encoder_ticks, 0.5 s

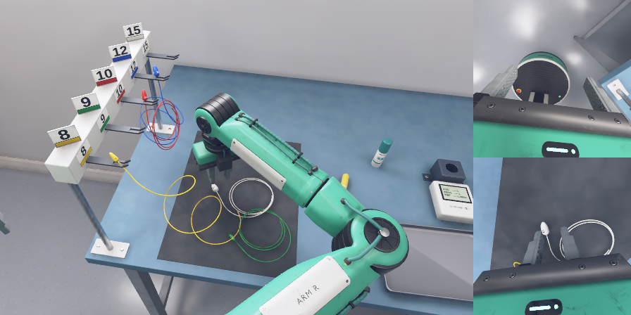R joints 70 86 -61 107 91 -98 26, 469 -541 49, 1 -1 -100, -9 -100 1, 29. L joints 101 16 -85 101 102 -96 86, 500 -24 120, 0 0 -100, 0 -100 0, 110. Torso joints 472. Camera 0 -321 733, 56 -32 -76, -47 -88 2
2845,3028,1349,3266,3079,930,2341,29,3198,2232,1085,3198,3210,954,3027,110,472

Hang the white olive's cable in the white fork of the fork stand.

2826,3029,1338,3291,3074,957,2333,29,3198,2232,1085,3198,3210,954,3026,110,472
